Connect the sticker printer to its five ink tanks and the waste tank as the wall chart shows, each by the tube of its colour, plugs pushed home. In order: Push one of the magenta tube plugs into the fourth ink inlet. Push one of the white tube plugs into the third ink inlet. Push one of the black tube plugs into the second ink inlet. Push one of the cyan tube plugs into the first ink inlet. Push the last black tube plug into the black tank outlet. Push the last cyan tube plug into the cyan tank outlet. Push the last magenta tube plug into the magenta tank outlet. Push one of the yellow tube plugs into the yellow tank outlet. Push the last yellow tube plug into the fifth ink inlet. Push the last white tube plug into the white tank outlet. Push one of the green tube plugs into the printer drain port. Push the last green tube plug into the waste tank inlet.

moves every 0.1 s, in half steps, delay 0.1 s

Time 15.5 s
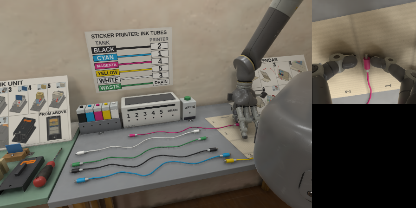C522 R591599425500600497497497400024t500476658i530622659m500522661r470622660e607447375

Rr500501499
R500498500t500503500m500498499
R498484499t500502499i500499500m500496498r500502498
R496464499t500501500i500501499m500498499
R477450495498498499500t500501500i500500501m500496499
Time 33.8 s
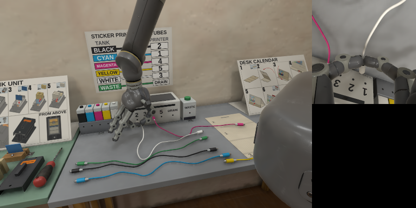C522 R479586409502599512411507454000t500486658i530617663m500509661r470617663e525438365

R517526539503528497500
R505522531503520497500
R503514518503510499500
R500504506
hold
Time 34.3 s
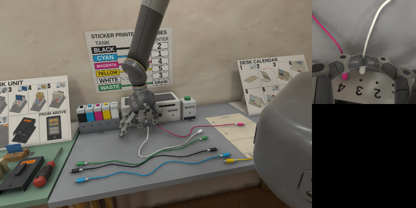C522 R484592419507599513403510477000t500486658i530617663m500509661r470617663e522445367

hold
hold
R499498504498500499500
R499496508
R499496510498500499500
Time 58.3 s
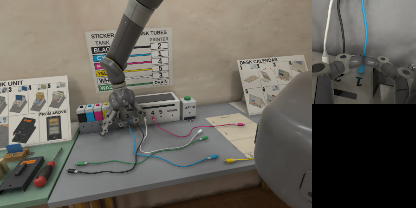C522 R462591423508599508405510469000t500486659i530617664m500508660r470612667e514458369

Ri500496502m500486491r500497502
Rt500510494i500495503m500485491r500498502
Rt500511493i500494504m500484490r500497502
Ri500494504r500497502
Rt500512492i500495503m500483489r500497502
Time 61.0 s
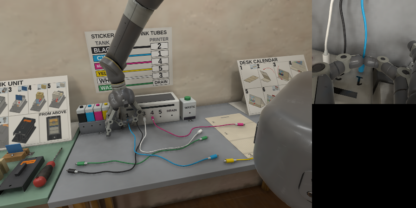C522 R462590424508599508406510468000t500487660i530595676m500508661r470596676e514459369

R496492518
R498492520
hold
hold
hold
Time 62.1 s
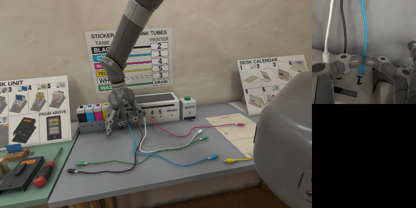C522 R462590425508599508406510468000t500487660i530595676m500508661r470596676e514458369

R498490514
R497492516
R498492518
R498490520
hold
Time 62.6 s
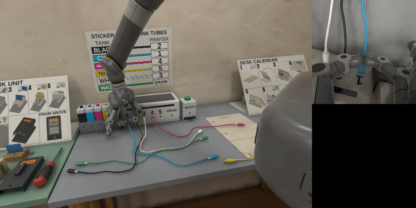C522 R462590425508599508406510467000t500487660i530595676m500508661r470596676e514459369

hold
hold
R496492520506498502500
R496492518507494504500
R497492516507494504500
R495492515508494502500
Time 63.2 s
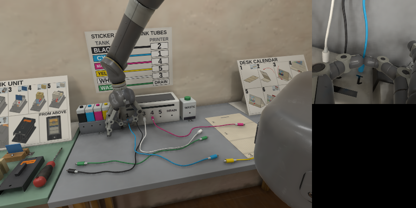C522 R462590425506599510407510464000t500487660i530595676m500508661r470596676e514458369

R495492517508492502500
R495492517506490502500
R494490519
R493490521
hold
R493490523
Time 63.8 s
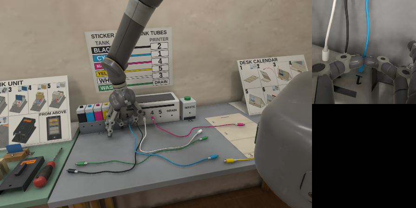C522 R462591425506599513409510460000t500487660i530595676m500508661r470596676e514457369

hold
R499502502500500500500
hold
hold
hold
hold
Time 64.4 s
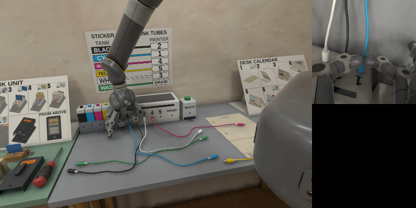C522 R462591425506599512408511461000t500487660i530595676m500508661r470596676e514457369

hold
R496500501
R492500498t500513490i500505497m500481486r500505498
Rt500502495i500517491m500496494r500516491
Rt500493498i500521488m500509498r500527483
Rt500491500i500520487m500512500
Rt500491501i500513490m500514502r500514489
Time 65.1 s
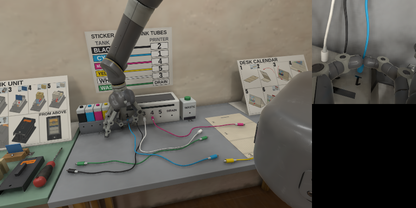C522 R461591425506599512409511461000t500485658i530609669m500509658r470610668e514457369

Rt500492501i500510492m500507502r500505495
Rt500496499r500503497
R501498496t500500499m500499500r500503497
R500482487500496500500r500503497
R495466475497490501500r500503497
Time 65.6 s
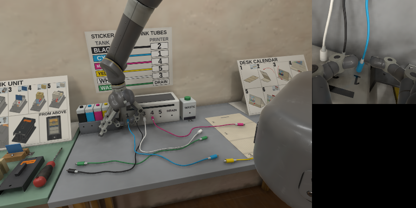C522 R461591425506599512409510460021t500476658i530624658m500521660r470621661e514457368

R482458457497480501500r500503497
R469462440495470503500r500503497
R450470419493464502500r500503497
R442478406493462502500r500503497
R438488397493462502500t500501500r500503497
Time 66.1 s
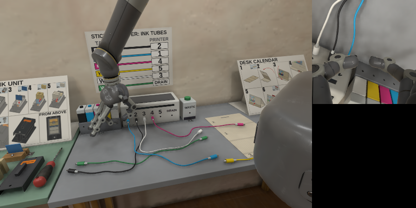C522 R454581411501599510420507441019t500477658i530624657m500520660r470618663e515447364

R440494393494462500500
R440498391492462499500
R440498393492464499500
R441500395492464499500r500506495
R444500398494464500500
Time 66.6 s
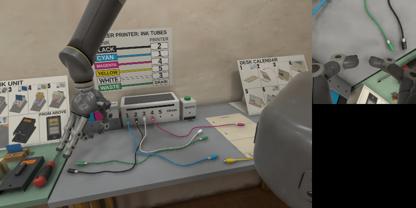C522 R438580381499600504446502416019t500478658i530624657m500520660r470616665e509444356

R452500413494468500500
R462500429494472500500r500505496
R472500449494474500500r500505496
R482500469496480499500r500505496
R492500485498488499500r500504496
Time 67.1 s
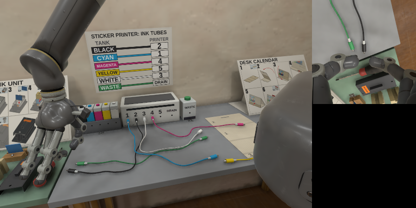C522 R426580359499600498474498404019t500478658i530624657m500520660r470621661e502447351

R497500495
Rr500503497
hold
R504504501r500503497
R510520501r500504496
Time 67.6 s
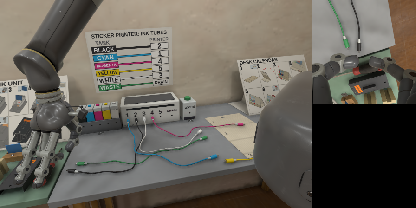C522 R425580357499600497479497402019t500478658i530624657m500520660r470622659e501448351

R520536502
R530546503497500501500r500503497
R537548503
R531548501
R519546500
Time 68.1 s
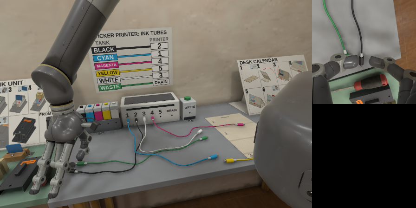C522 R432591357499600496479496402019t500478658i530624657m500520660r470620661e502451354

R506538500r500503497
R500528500
R492518504
R484508505r500503497
R482504505
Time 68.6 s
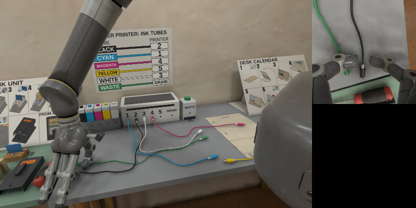C522 R432599358499600496479496402019t500478658i530624657m500520660r470619662e500457355

R482500503t500504500m500496500r500506495
R491502501t500505500m500495500r500507494
R498504499m500495500
Rt500504500m500495500
R501502498t500503500m500495500
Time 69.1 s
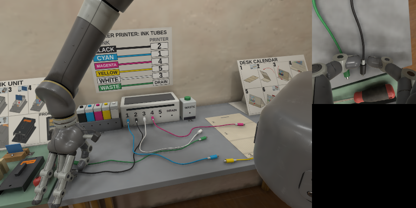C522 R430600358499600496479496402010t500482658i530624657m500515660r470624658e498459355

Rt500503500m500495500
Rt500504500m500495500
R500502500t500504500m500495500
Rt500504500m500495500
Rt500502498m500495497
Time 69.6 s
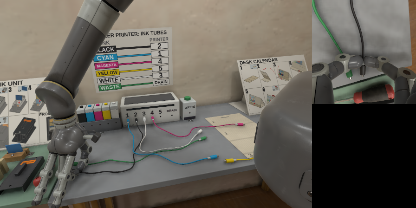C522 R430600358499600496479496402000t500486658i530624657m500509661r470625657e498459354

Rt500504498i500498501m500494496r500498502
Ri500497502m500493496r500497503
Ri500496504m500494497r500496503
Ri500495504
R500494500r500498501
